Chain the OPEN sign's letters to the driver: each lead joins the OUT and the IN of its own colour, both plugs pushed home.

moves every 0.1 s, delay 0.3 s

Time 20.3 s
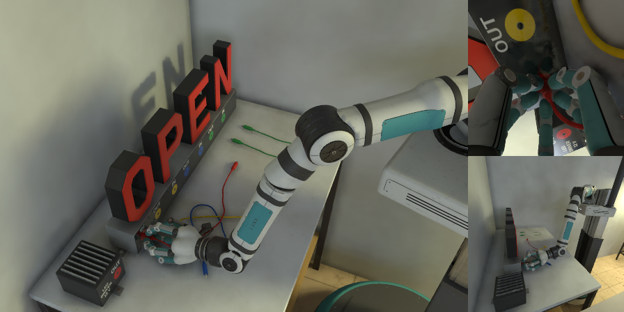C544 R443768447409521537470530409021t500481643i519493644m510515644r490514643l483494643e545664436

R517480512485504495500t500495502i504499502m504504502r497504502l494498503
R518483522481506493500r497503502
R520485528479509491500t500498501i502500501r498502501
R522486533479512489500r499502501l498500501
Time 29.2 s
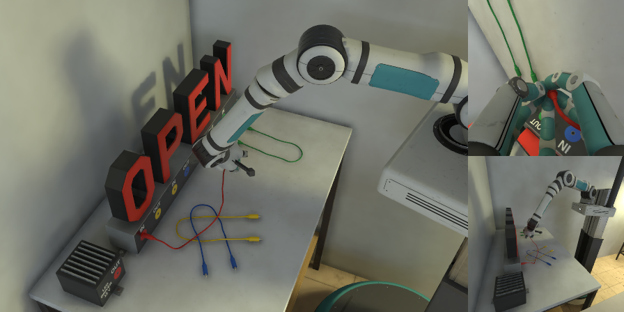C544 R498761521526570566404522515005t500492645i513492645m508513645r498508646l493499646e545639471

hold
R501500501
Rt500518488r515472475
hold
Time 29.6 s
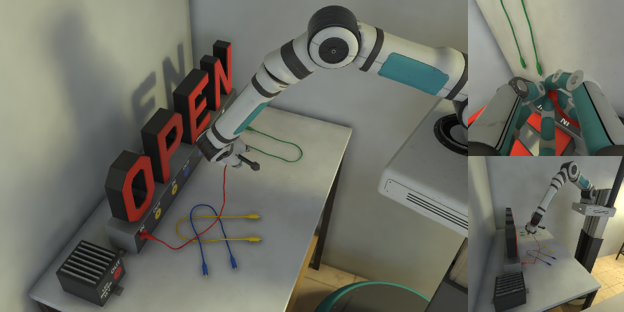C544 R498751515522572566403521509005t500493645i514492645m508513645r498508646l493499646e548626467

R502491493499498500500
R502475479498495501500i479518484
R502463466498493502500i479518483m489477483r515471474
R503461459497491502500
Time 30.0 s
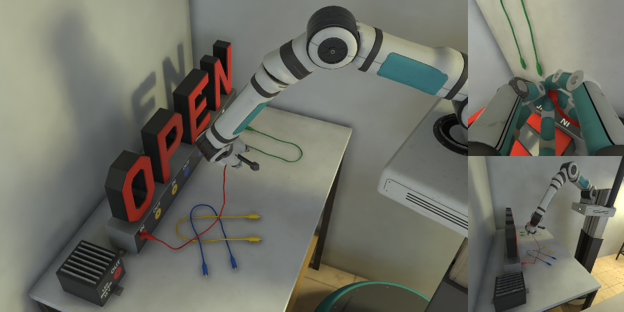C544 R499751515522572566403521509005t500493645i514493645m508513645r498508646l493499646e548627467

R502464456497490502500i479519483
R500467455497490502500m489477484
R500469454498489502500
R499471452498488502500m490478484r515470473
